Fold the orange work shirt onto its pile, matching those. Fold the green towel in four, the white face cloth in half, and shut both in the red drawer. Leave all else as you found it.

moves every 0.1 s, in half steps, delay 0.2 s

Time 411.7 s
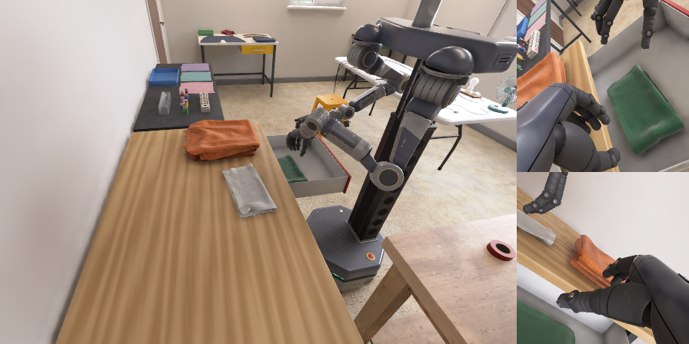C539 R568658526444582488420443482082t539507626i522606624m504602624r487601620l469609599e684597559 L554650474500600500529500404032t515477625i521430625m504429625r487429622l473427609e616629408

Rt490492498r500502500
Ri500501500l501498501
R497498500500498497500t497507501i500491501m500494500r500493500l501496503 L500498497
R484490494503496493500t499514501i500484501m500488500r500487500l500492505 L499498491
R466482487505496487500t500514501i500486501m500488500r500487500 L492498481500498500500
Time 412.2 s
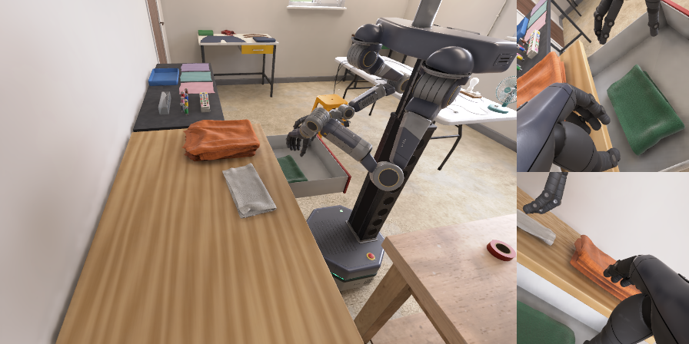C539 R568658526445583488419444482096t515489623i521603625m504605625r488605621l472603603e684598559 L554650474500600500528500404032t515477625i521430625m504429625r487429622l473427609e616629408

R446474479507494478500i500488500m500488500r500487500l500493503 L485496469
R434468473509490471500t500505500i500488500m500488500r500487500l501491503 L481496459
R431468468510488469500i500489500m500488500r500487500l501491502 L481498455
R431474468511488468500t499502498i500488500m500488500r500488500l500488502 L478498455499498498500
R435478467511490468500t500510500i500489500m500488500r500488500l500486501 L479498456
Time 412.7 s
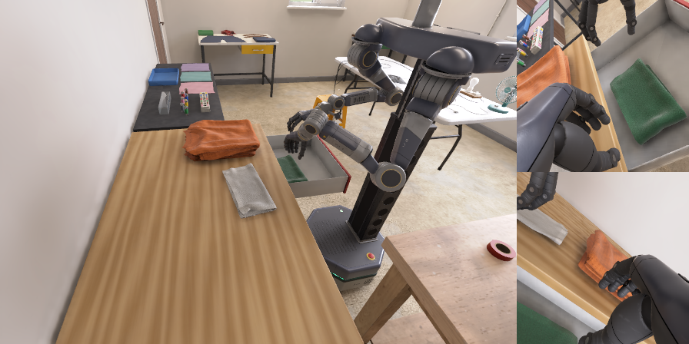C539 R554651520464593490411463472063t515505625i521580625m504584625r488583621l473589609e670619551 L550649465500600500529500404032t515477625i521430625m504429625r487429622l473427609e616628405

R437482466510490469500t500512500i500495500m500489500r500495500l500488500 L479498456
R441488465508486473500t500511500i500496500m500495500r500495500l500491500 L478498455
R444492466508480477500t500511500m500496500r500497500l500496500 L479498456500498500500
R451496466507472485500t500501500i500497500m500499500l500498500 L480498458
R456498465504468495500t501508499i500494499m500496499 L480500461
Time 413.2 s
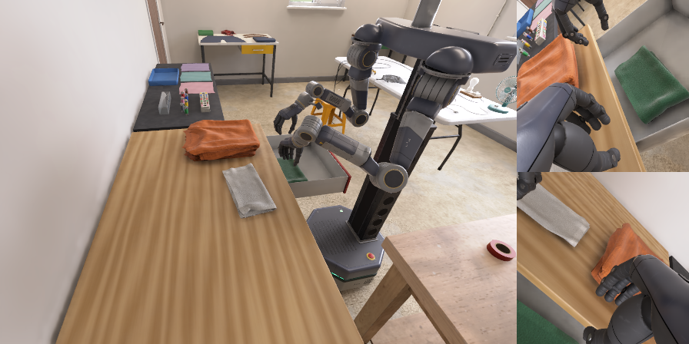C539 R537648511491600496410490458037t515518625i521570626m504571625r488571621l472573609e629639540 L543649453501600500531500405032t515477625i521430625m504429625r487429622l473427609e614625402

R459498466502466499500t500502500i501500500m500499500 L480500461
R457498464502466499500t500510498i500497499m500498499 L478502459
R458498461503466498500t499501500i500503500m500501500 L477502457
R460498460503464498500 L477504457498498501500
R461498462502464499500t500498501m500501501 L476504458e488482484
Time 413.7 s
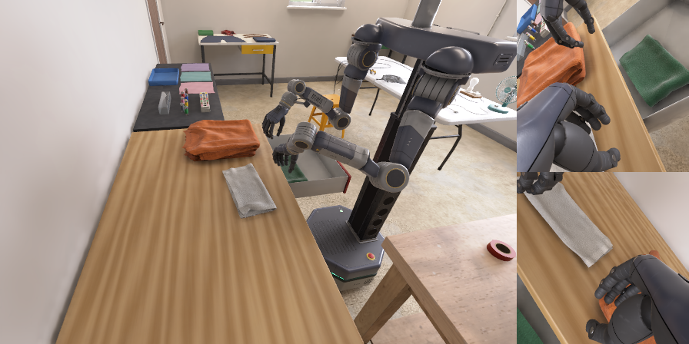C539 R526648502496600498425495434026t515526624i521566625m504568625r488570621l472572609e611639535 L537650443501600500531500405032t515477625i521430625m504429625r487429622l473427609e612623399

R464500462502466499500 L478504462
R466498463503466498500 L481504462
R469498463503466498500 L481504467
R470498465502466499500 L483504468
R470502465500466500500 L483508468500498500500
